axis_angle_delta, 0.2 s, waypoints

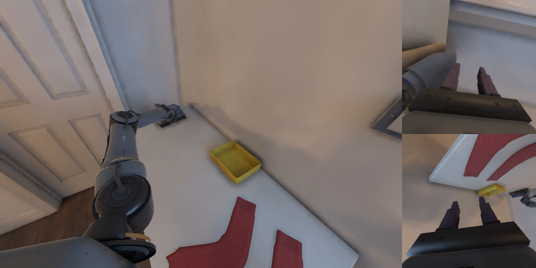R 476 -4 172, 24 78 -57, -95 30 0, 46. L 13 1035 134, -49 86 -11, -6 10 99, 42. Base. Head 80 38. Camera 175 85 599, 14 78 -62, 98 -17 0

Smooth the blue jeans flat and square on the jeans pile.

right position: 0.0 0.0 0.0
left position: -0.4 -0.1 -0.7
base: 0.0 0.0 0.0
